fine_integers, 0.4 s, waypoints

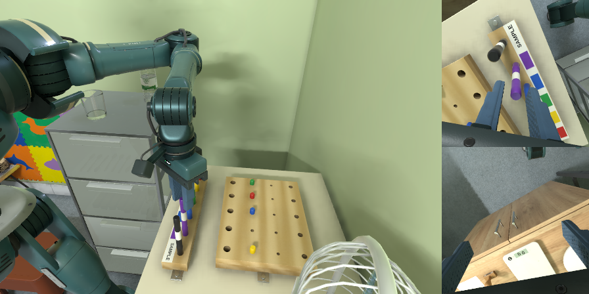R 306 -295 312, 0 0 -100, 0 100 0, 110. L 354 222 104, 0 0 -100, -92 40 -1, 28. Base. Camera 568 -106 483, -31 78 -54, 93 38 2
30606,-29467,31217,21,31409,3,11000,35377,22219,10386,-17235,26251,-89,2801,0,0,0

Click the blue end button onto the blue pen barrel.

30606,-29467,31205,21,31409,3,11000,35587,22456,11695,-17233,26247,-93,2801,3,-18,0
